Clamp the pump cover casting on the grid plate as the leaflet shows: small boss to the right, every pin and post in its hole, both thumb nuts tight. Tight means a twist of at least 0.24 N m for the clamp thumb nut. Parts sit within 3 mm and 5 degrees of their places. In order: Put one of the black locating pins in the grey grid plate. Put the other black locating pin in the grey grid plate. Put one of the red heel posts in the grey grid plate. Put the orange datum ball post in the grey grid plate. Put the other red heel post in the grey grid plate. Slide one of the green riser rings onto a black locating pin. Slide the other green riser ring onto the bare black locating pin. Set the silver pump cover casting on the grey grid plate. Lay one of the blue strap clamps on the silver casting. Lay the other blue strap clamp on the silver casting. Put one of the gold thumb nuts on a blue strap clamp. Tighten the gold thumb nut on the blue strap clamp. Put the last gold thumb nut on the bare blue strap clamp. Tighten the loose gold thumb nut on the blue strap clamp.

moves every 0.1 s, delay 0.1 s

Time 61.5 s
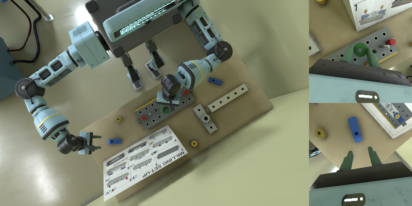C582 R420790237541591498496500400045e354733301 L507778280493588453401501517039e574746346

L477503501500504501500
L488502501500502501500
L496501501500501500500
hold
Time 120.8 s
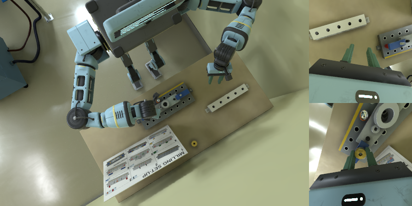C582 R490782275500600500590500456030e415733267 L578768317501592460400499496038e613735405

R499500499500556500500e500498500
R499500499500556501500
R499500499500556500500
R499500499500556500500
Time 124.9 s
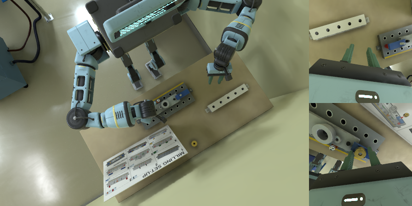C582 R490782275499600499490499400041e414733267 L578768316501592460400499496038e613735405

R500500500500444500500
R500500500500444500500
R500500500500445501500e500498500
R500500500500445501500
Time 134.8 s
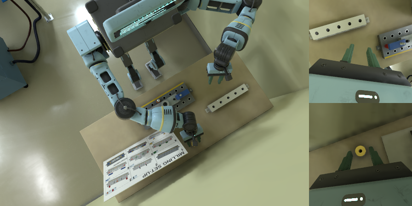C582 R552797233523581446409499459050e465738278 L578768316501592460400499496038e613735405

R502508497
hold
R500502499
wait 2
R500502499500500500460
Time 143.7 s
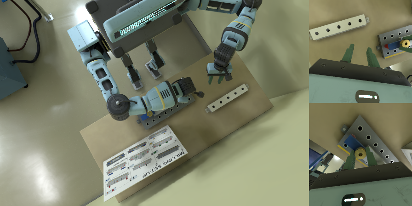C582 R534781300500600500475500403031e461715278 L578768316501592460400499496038e613734405

R499501501499554501500
R499501501499553501500
R499501501500553501500
R499501501500554501500
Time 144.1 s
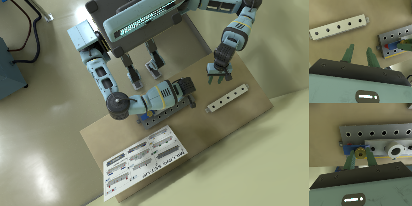C582 R533781300500600499413500450031e461713279 L578768316501592460400499496038e613735405

R499501502500554501500e503489505
R499501502500553501500
R499501502500553501500
R499501502500553501500
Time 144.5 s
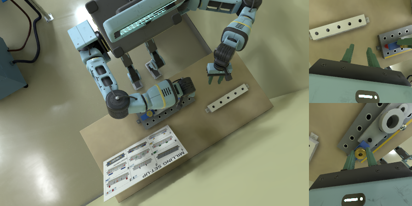C582 R533781300500600499404500528031e462708280 L578768316501592460400499496038e613735405

R499502502500553501500
R499502502500542501500
R499502502500521501500
hold
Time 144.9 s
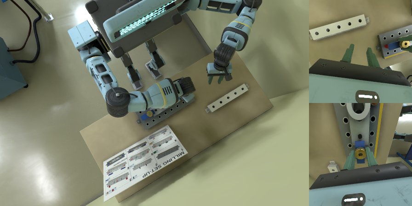C582 R533781300500600499442501581031e462705282 L578768316501592460400499496038e613735405

hold
R499502502501499501510
hold
hold
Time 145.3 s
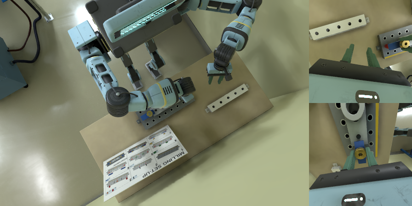C582 R533782300500600500443500582041e462706282 L578768316501592460400499496038e613735405

hold
R501500500500496500500
R501499500500477500500
R500499500500456500500
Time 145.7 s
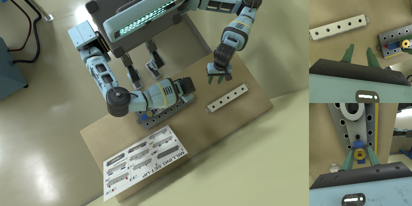C582 R533782300499600500437500578041e462707282 L578768316501592460400499496038e613735405

R500499499500446499500
R500500499500445499500e498508496
R500500499500445500500
R500500500500444500500
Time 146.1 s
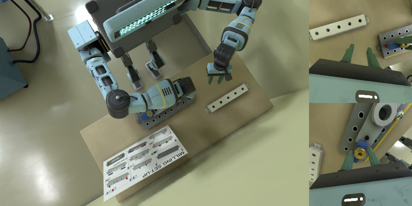C582 R533781300499600499400499500041e462711280 L578768316501592460400499496038e613735405

R500500500500445500500
R500500500501444500500
R500500500501444500500e499506498
R500500500500445499500
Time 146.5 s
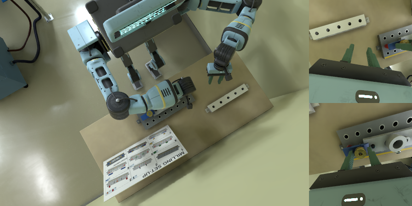C582 R533781300499600500433499426041e461714278 L578768316501592460400499496038e613735405

R500500500500444499500
R500500500500444500500
R501499500500445500500
R500500500500444500500
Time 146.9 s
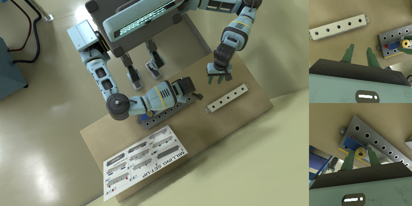C582 R533781300500600499499499400041e461718278 L578768316501592460400499496038e613734405

R500500500500444500500e500504499
R500500500500445500500
R500500500500445500500
R500499499501444500500
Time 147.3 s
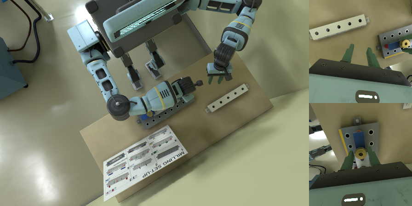C582 R533781300499600499580500440041e461720277 L578768316501592460400499496038e613735405

R500500499501444500500
R500500500500444500500e501503500
R500500500500445500500
R500500500500445500500
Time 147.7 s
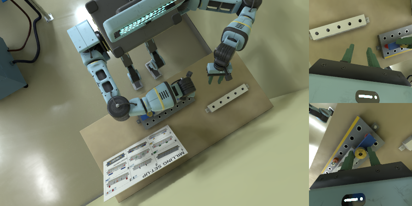C582 R533781300499600499600501509041e461722277 L578768316501592460400499496038e613735405

R500500500500444500500
R500500500500444500500
R500500500500444500500e500501500
R500500500500445500500
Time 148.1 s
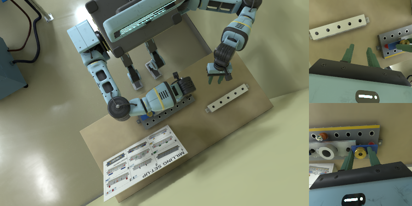C582 R533781300499600499560501580041e461724277 L578768316501592460400499496038e613735405

R500499500500445500500
R500500500501448500500
R500500500500467500500
hold
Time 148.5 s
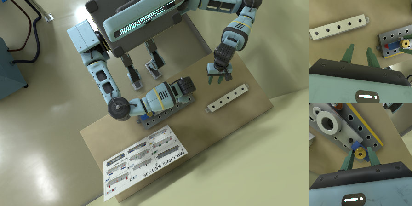C582 R533781300500600499486501599041e461725276 L578768316501592460400499496038e613735405

hold
hold
R500500500500500500460
hold
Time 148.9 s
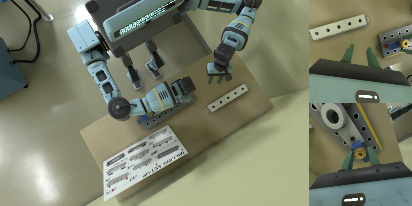C582 R533781300499600499484501599041e461725276 L578768316501592460400499496038e613735405

hold
hold
R500500500500513500500
R500500500500535500500
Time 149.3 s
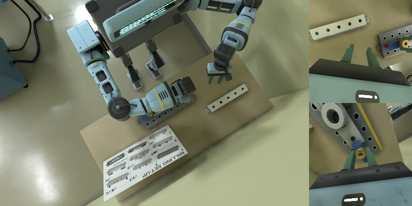C582 R533781300499600499499501600031e461725276 L578768316501592460400499496038e613735405

R500500500500550500500e499496500
R500500500500554500500
R500500500500556500500
R500500500500555500500e501495501
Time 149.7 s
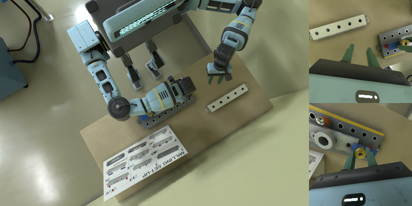C582 R533781300499600499564501577031e461724277 L578768316501592460400499496038e613735405

R500500500500555500500
R500500500500556500500
R500500500500556500500
R500500500500556500500e500493501
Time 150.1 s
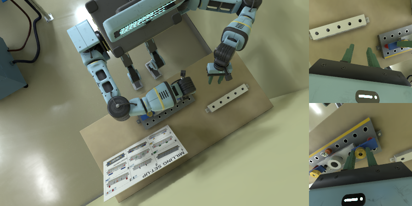C582 R533781300500600499600500494031e461722277 L578768316501592460400499496038e613735405

R500500500500555500500
R500501500500555500500
R500501500500555500500
R499501500500556501500
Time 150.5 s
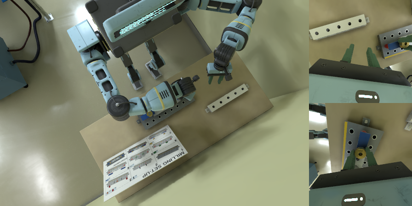C582 R533781300500600499571500430031e461720277 L578768316501592460400499496038e613735405

R499501501500556501500e501492502
R499501501500555501500
R499501501500555501500
R499501501500556501500
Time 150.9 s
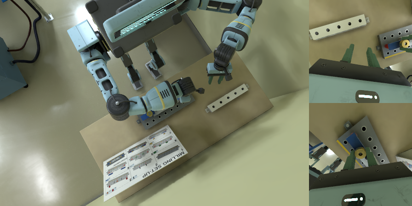C582 R533781300500600499485499401031e461717278 L578768316501592460400499496038e613735405

R499501501500555501500
R499501501500555501500
R499501501500556501500e501490503
R499501501500556501500
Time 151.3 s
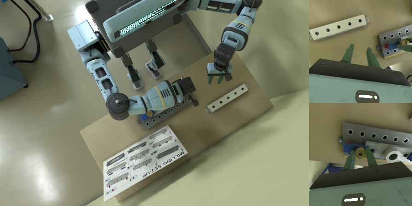C582 R533781300500600499417500445031e461714279 L578768316501592460400499496038e613735405

R499501501500555501500
R499501501500555501500
R499501502500556501500
R499502502500556501500
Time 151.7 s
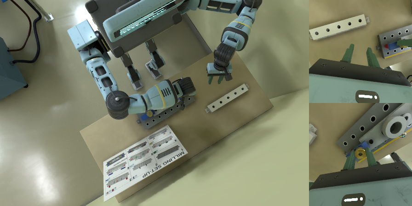C582 R533781300500600499401500514031e461710280 L578768316501592460400499496038e613734405

R499502502500555501500
R499502502500555501500e503488506
R499502502500543501500
R499502502500521501500
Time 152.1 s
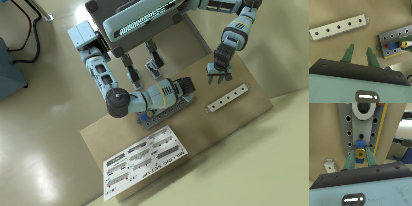C582 R533781300500600499438501578031e462706282 L578768316501592460400499496038e612734405

hold
R499502502501500501500
hold
hold
R499502502501500501510
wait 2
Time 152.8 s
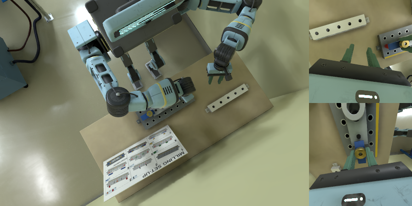C582 R533781300500600499442501582031e462705282 L578768316501592460400499496038e613734405

hold
hold
hold
R500501501500499500500
hold
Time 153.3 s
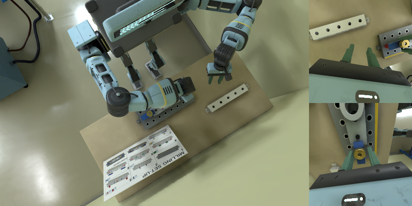C582 R533782301499600499442500581041e462706282 L578768316501592460400499496038e612734405

R501499499500487500500
R500499499501465500500
R500500500501450500500
R500500500500446500500
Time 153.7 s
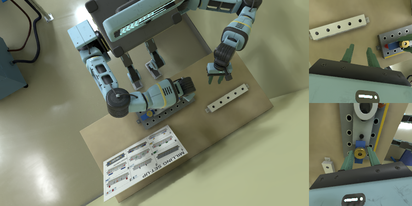C582 R533782300499600500413499549041e462709281 L578768316501592460400499496038e613734405

R500500500500445500500
R500500500500444500500
R500500499500444499500e499507497
R500500500501445499500
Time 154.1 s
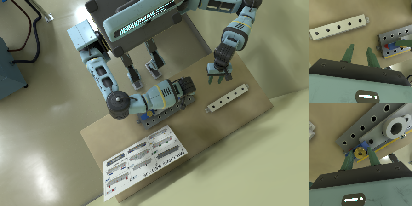C582 R533782300499600499405499468041e461713279 L578768316501592460400499496038e613734405

R500500500500445500500
R500500500500445500500
R501500500500445500500
R500500500500444500500
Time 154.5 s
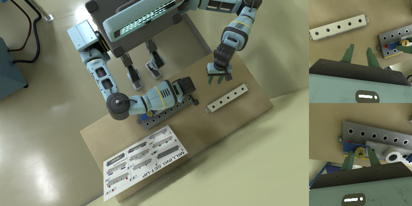C582 R533781300499600499469499405041e461716278 L578768316501592460400499496038e613734405

R500500500501444500500e500504499
R500500500501445500500
R500500500500445499500
R500500500500444499500
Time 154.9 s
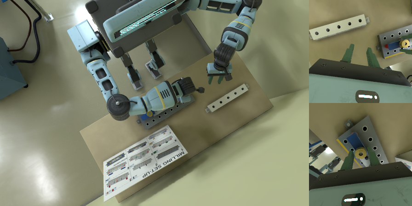C582 R533781300500600499540500408041e461719277 L578768316501592460400499496038e613735405

R500500500500444500500
R500500499500445500500
R500500500500445500500e501503500
R500500500500445500500
